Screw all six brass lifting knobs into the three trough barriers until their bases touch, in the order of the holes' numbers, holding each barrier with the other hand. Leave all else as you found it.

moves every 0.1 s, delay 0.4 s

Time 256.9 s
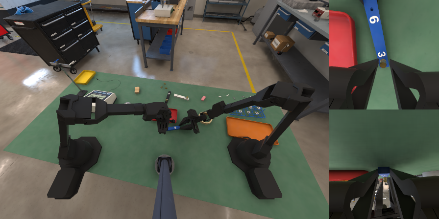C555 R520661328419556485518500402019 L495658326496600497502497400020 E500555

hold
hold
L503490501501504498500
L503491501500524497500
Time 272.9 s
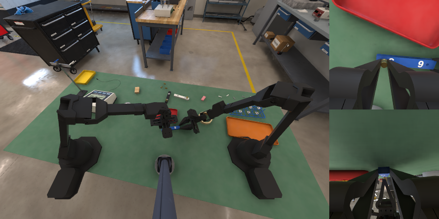C555 R520661328419556485518500402019 L495658326496600497599504512011 E500555

L504492501500528497500
hold
L503492501501499498500
L503492501501476499500
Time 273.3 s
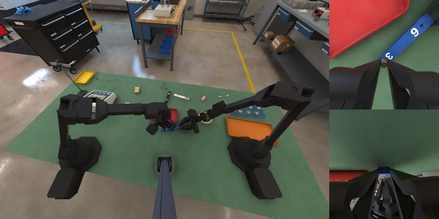C555 R520661328419556485518500402019 L495658326496600497572501431014 E500555

L503492501502451499500
L503492501503433500500
L504492501503426500500
L504492501503424500500
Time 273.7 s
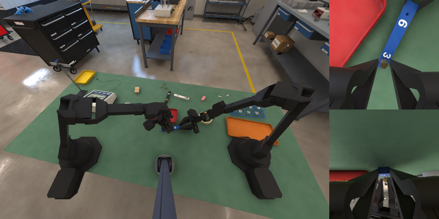C555 R520661328419556485518500402019 L495658327496600498554500416021 E500555

L504492501503424499500
L504492501504423499500
L504492501503423499500
L503492501503423500500
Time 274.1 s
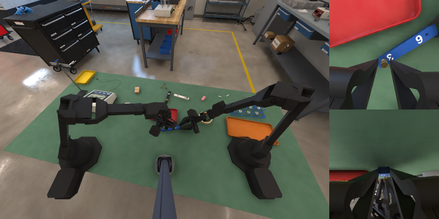C555 R520661328419556485518500402019 L494658326496600497594503467021 E500555

L503492501503423500500
L503492501503423500500
L504492501503423500500
L504492501503423499500
